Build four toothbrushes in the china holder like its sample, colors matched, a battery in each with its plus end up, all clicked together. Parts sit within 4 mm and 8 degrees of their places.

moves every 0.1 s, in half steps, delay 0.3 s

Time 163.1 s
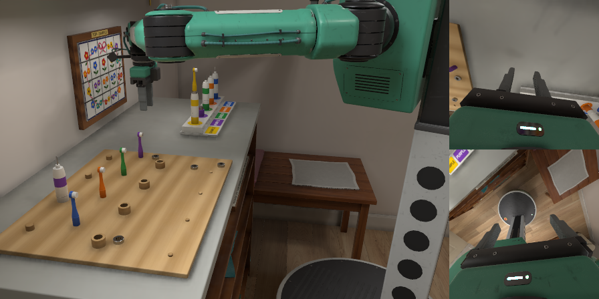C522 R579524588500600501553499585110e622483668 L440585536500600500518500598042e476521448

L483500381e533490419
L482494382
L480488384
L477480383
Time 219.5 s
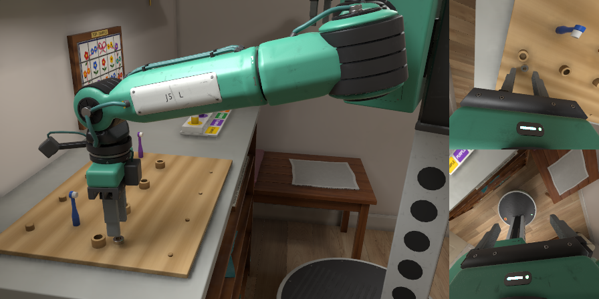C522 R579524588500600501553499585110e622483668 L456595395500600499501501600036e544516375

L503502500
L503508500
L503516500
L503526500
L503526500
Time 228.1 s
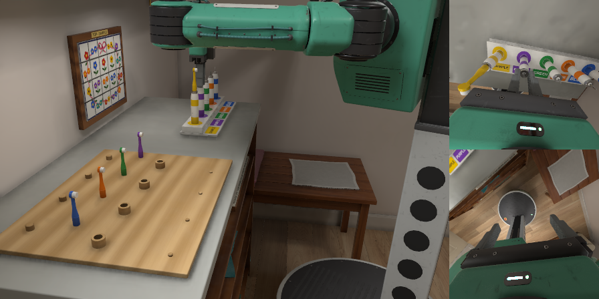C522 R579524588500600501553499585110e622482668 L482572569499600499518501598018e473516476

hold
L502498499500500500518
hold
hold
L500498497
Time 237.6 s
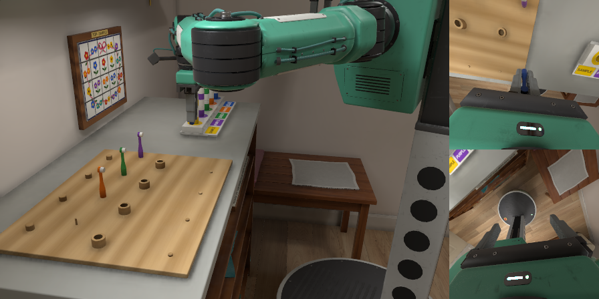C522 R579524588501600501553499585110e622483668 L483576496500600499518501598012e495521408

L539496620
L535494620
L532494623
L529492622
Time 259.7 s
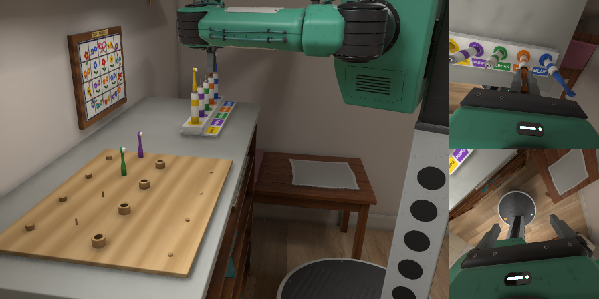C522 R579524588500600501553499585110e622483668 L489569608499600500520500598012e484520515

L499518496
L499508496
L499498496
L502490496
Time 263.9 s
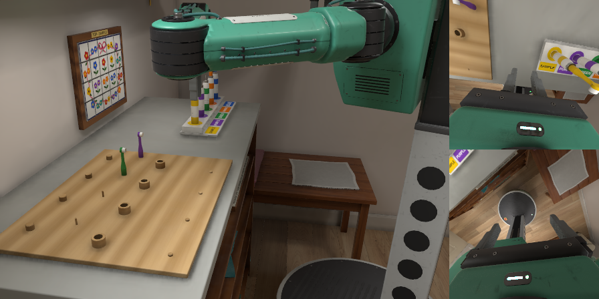C522 R579524588500600501553499585110e622483668 L478571517500600500520500598031e486522421

L441506395
L436506398
L433504403
L432506409
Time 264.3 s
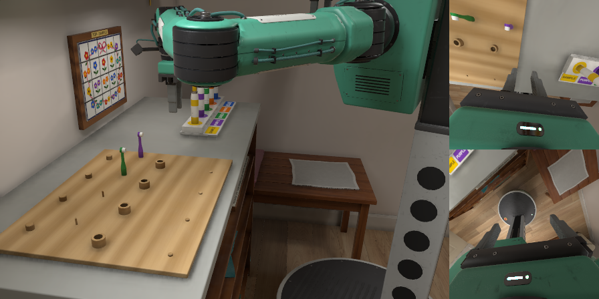C522 R579524588500600501553499585110e622483668 L466573493500600500519500598031e499520404

L437510420
L445514434
L459518453
L471524469
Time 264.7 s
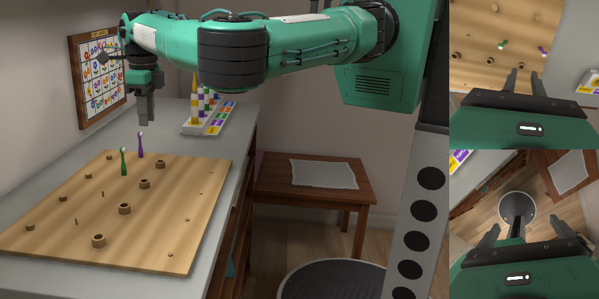C522 R579524588500600501553499585110e622483668 L451575472501600500519500598031e506520396

L487524485
L498520497
L503510500
hold
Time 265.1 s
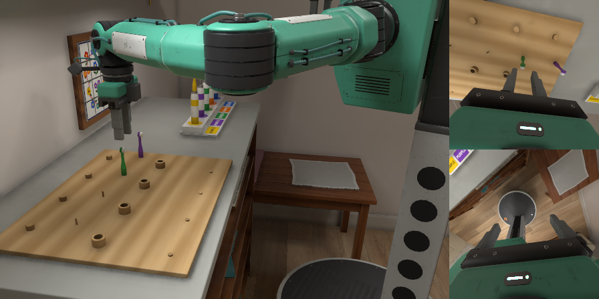C522 R579524588500600501553499585110e622483668 L442580462501600499519501598031e507520395

hold
hold
hold
L502496503
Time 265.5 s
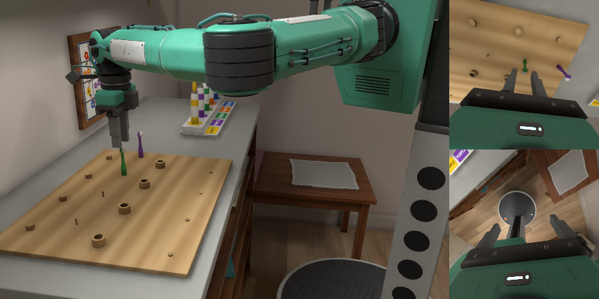C522 R579524588500600501553499585110e622483668 L442582462500600499519501598031e507521395

L504496505
L506496505
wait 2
L503508500
L503522500
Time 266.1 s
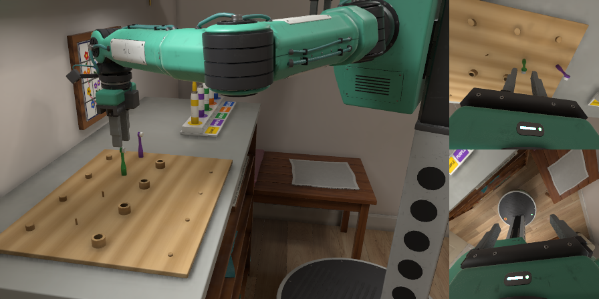C522 R579524588500600501553499585110e622483668 L442582462500600499519501598031e507521396

L503540500
L502552499e492502506
L500554500
L501548502
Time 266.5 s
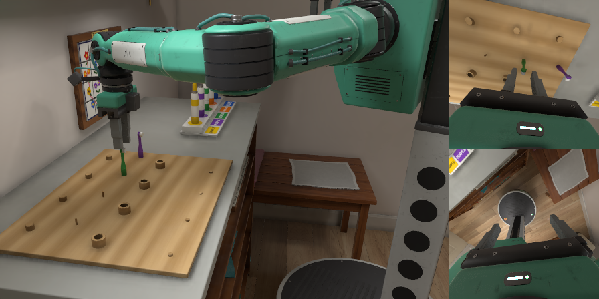C522 R579524588500600501553499585110e622483668 L442586462500600499519501598031e506521396

L504538502
L503522500
L503508500
hold
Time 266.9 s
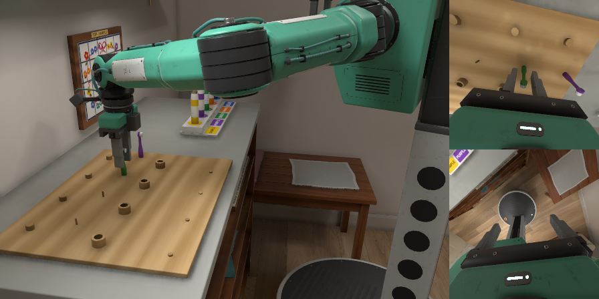C522 R579524588500600501553499585110e622483668 L442598462500600499519501598031e505522397

L503498500
L503498500500500500469
hold
hold
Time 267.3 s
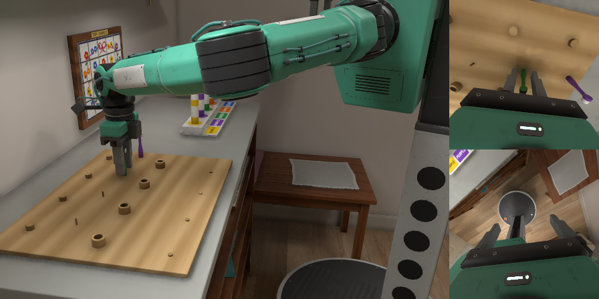C522 R579524588500600501553499585110e622483668 L442600462500600499519501598031e505523397

hold
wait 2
L503486500
L503474500
L504468502
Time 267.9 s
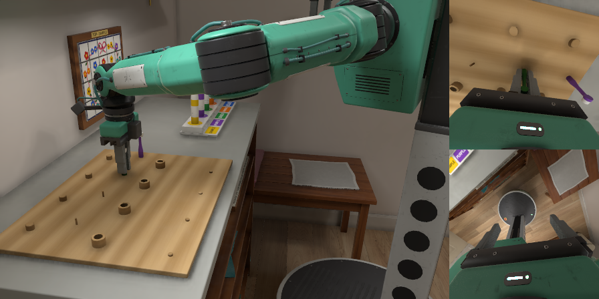C522 R579524588500600501553499585110e622483668 L442600462500600499519501598012e505523397

L507468507
L518470522
L531470537
L545466556
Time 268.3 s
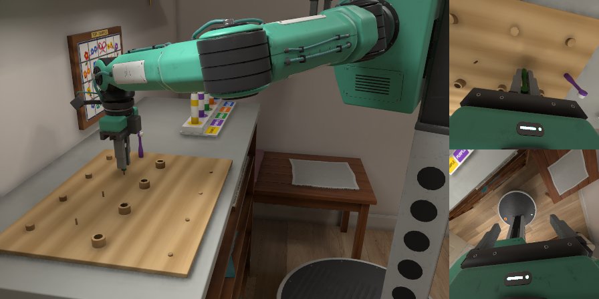C522 R579524588500600501553499585110e622483668 L443595463500600499519501598012e506522397

L558462569
L569462581
L576464588e469498529
L580468590
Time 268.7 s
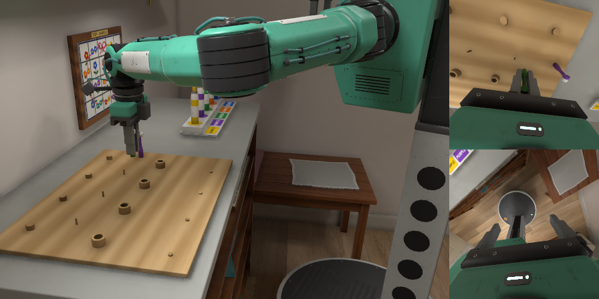C522 R579524588500600501553499585110e622483668 L450588472500600499519501598012e504522398

L582474589
L584480590500498500500
L584486590
L581488592e448506575
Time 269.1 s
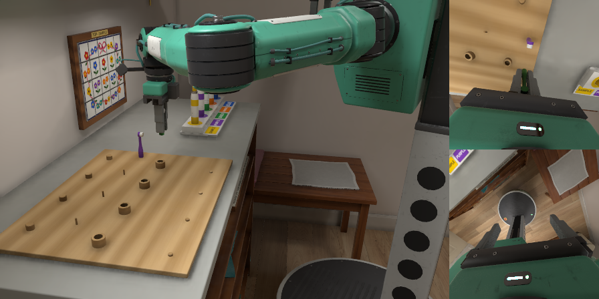C522 R579524588501600501553499585110e622483668 L466581491500600499519501598012e497522406

L576490595502498499500e446504586
L570488600e446508603
L561486604e448506616
L544480612
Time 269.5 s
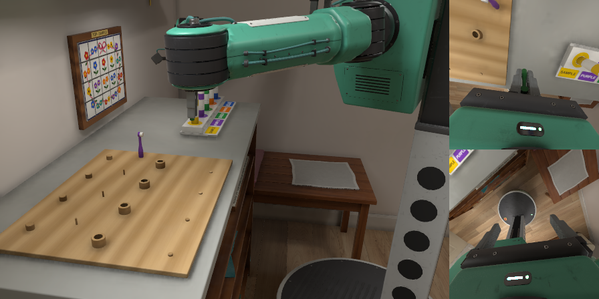C522 R579524588500600501553499585110e622483668 L484578512499600499518501598012e486524422

L529472615500498500500
L514464615
L499460614
L489458611
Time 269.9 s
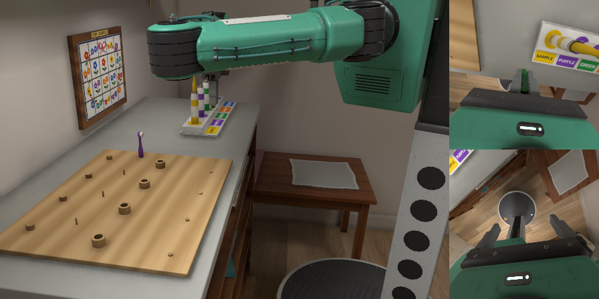C522 R579524588500600501553499585110e622483668 L495575535500600499517501599012e476524449

Re498506501 L482456609e497474606
L476458606503500500500e503470599
L474462600
L474470583
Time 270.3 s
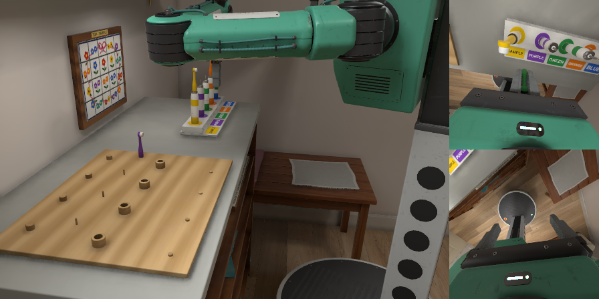C522 R579524588500600501553499585110e622483668 L494567561500600499516501599012e473520474

L476478569
L480492551
L485504533
L491514514
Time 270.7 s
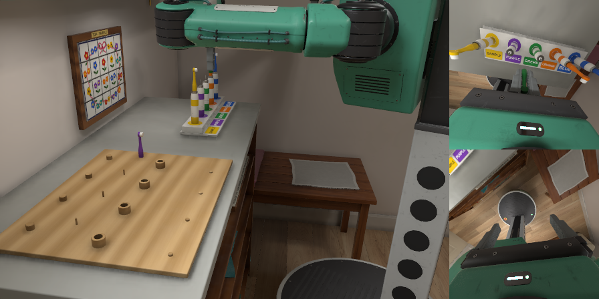C522 R579524588500600501553499585110e622483668 L488559582500600499516501599012e476516492

L497518502
hold
hold
L502498499
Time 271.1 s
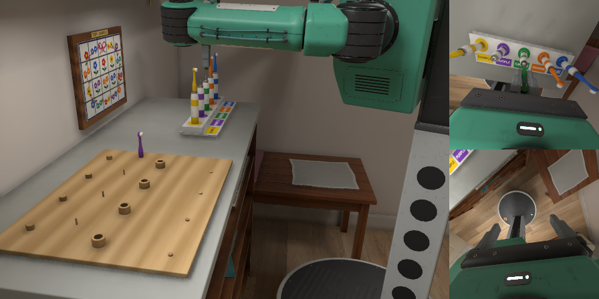C522 R579524588500600501553499585110e622483668 L485561589499600499516501599012e477517497

L502500499
hold
hold
L501498494
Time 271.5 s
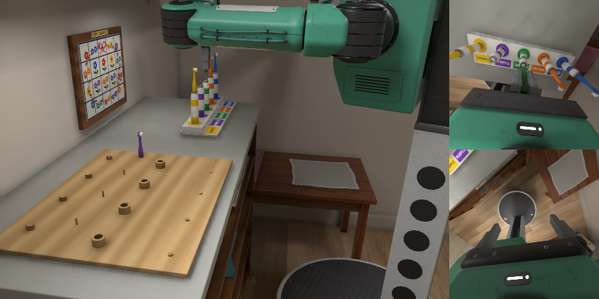C522 R579524588500600501553499585110e622483668 L485562589499600500516500599012e477517497

L500500493
hold
L500498497
hold
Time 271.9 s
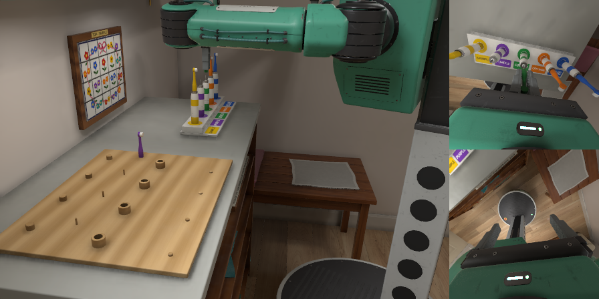C522 R579524588500600501553499585110e622483668 L485562588499600500516500599012e477517496

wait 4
L502500499
L502502499
L500506497
L500506497
L500506497
